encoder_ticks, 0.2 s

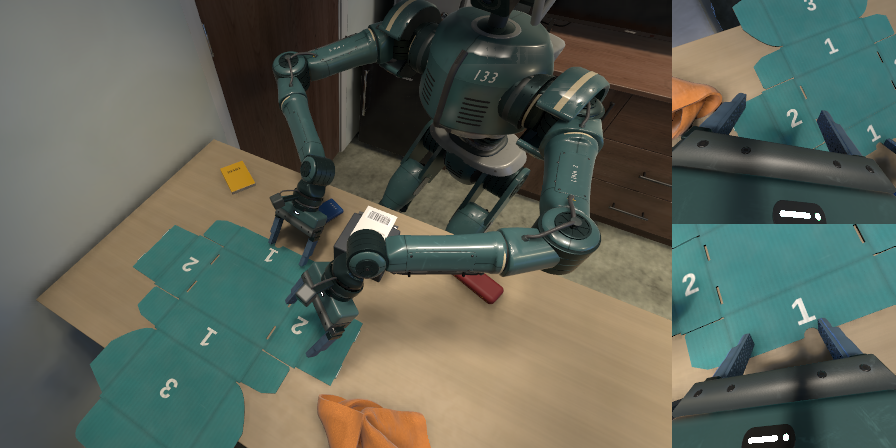R joints 83 24 -98 90 -131 62 68, 590 -43 19, 59 12 -80, 20 -98 0, 90. L joints 89 30 -91 71 -108 56 31, 685 154 97, 57 -16 -81, -27 -96 0, 100. Torso joints 306. Base. Camera 780 377 734, -37 -46 -81, -77 64 -1
2988,2316,937,3077,553,2751,2824,90,3057,2393,1012,2859,816,2683,2403,100,306,0,0,2048

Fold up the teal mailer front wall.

3006,2318,951,3083,600,2782,2815,90,3059,2394,1013,2860,817,2685,2403,100,306,0,0,2048
